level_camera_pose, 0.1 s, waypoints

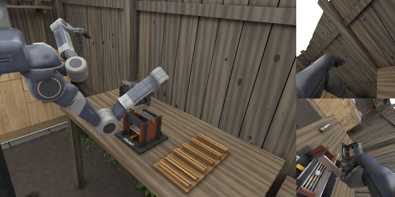R 25 477 969, 21 94 25, -65 -6 76, 0, tips 15 40 124, 24 53 126, 6 54 125, -10 43 56, -22 41 51. L -382 246 1304, 15 84 52, -23 54 -81, 96, tips 15 12 123, 21 -106 124, 4 -106 125, -13 -107 122, -28 -104 102. Base. Camera 695, 3 42 91, 100 -6 0
R506619492521594525435494576000t500500500i500500500m500500500r500500500l500500500 L405562576515584552477554419096t500500500i500500500m500500500r500500500l500500500 B500500500

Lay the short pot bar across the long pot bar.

R505620495521594526433494574000t502516494i497491497m500495498r500499500l501499501 L405561576515584553478555419096
